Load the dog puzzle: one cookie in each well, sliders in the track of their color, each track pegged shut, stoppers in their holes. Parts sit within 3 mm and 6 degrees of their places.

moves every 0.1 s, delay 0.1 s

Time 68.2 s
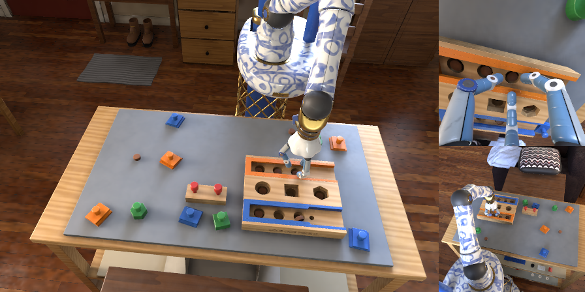C549 R562695398500600500593500463035t500474646i522513646m478512646e572578458

R501487509t500499500
R502490517
R503494528
R504498537500499501500
R505500544e504481524
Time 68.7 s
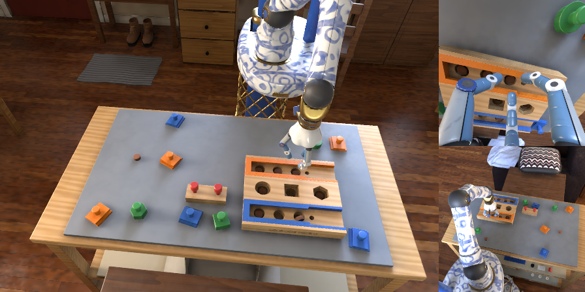C549 R562690405500600500593500463037t500473646i523513646m477513646e572571464

R506501547501499500500e503482525
R506502548e500483524
R506503549501498500500e498484524
R505504547e497486521
R505507544501499500500e497489517
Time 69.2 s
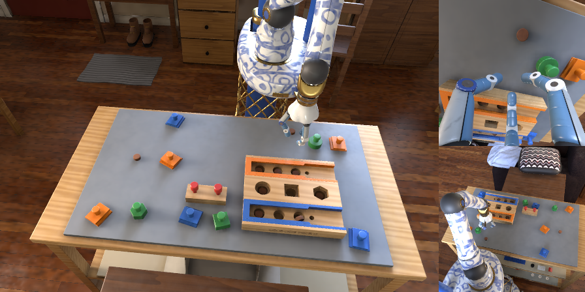C549 R565690429500600499594500465037t500473646i523513646m477513646e572562477

R504510537501499500500e498494509
R503513528e499499501
R502512516501499500500e500502495
R501510507e500504493
Re500503495
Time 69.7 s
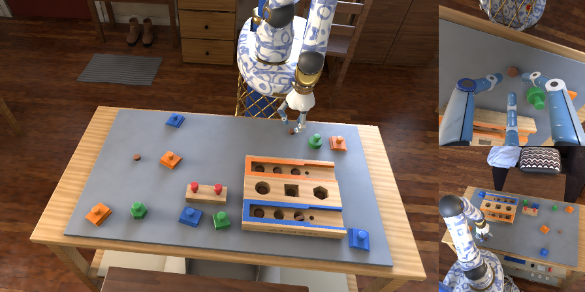C549 R566696446499600500594500467037t500473646i523513646m477513646e571559481

R500502500
hold
hold
hold
R499505501
R499511502t500502500i499499500m501499500
